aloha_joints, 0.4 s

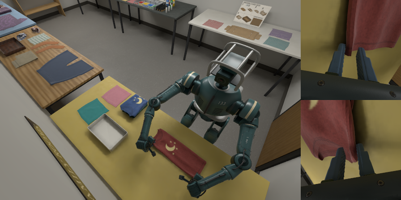R joints 79 20 -93 47 101 -104 -62, 507 -195 34, -50 1 -87, 87 0 -50, 22. L joints 78 19 -92 47 100 -105 -60, 505 185 31, -50 0 -86, -86 -1 50, 22. Torso joints 363. Base. Camera 830 83 1125, -46 -41 -78, -65 76 -2
[1.360, 0.325, -1.604, 0.817, 1.745, -1.826, -1.054, 0.20, 1.372, 0.347, -1.621, 0.815, 1.768, -1.817, -1.082, 0.20, 0.363, 0.000, 0.000, 0.000]

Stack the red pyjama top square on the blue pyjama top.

[1.411, 0.337, -1.584, 0.857, 1.733, -1.844, -1.066, 0.24, 1.442, 0.366, -1.645, 0.864, 1.798, -1.813, -1.014, 0.24, 0.363, 0.000, 0.000, 0.000]
